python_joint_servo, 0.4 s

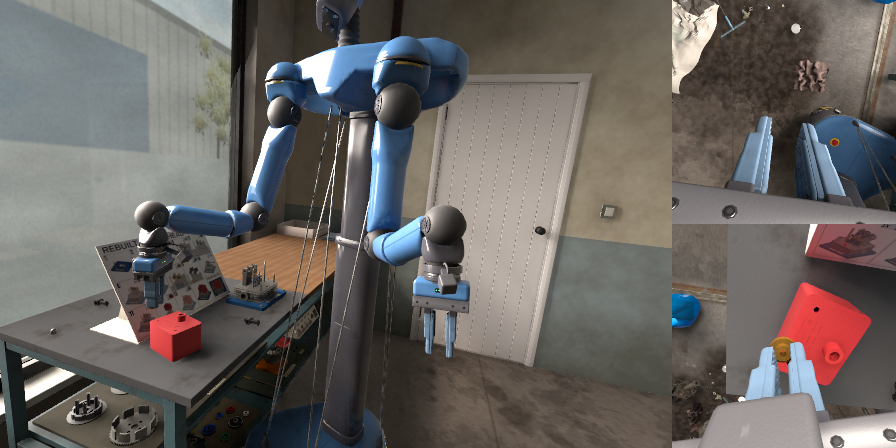R joints -3 13 89 0 -102 53, 521 -187 156, -1 0 -100, -76 -65 1, 13. L joints 51 -8 125 -1 -107 144, 292 474 222, 10 14 -99, 26 -96 -11, 24. Torso joints 834. Base. Camera 842 644 527, -77 -61 -17, -63 77 8
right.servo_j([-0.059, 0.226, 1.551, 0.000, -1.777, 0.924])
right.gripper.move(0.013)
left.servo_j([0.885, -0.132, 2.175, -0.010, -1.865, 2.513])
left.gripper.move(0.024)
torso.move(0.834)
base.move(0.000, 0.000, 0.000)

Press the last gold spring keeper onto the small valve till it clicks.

right.servo_j([-0.062, 0.228, 1.548, 0.000, -1.776, 0.926])
right.gripper.move(0.000)
left.servo_j([0.886, -0.129, 2.169, -0.010, -1.863, 2.512])
base.move(-0.084, -0.036, -0.063)
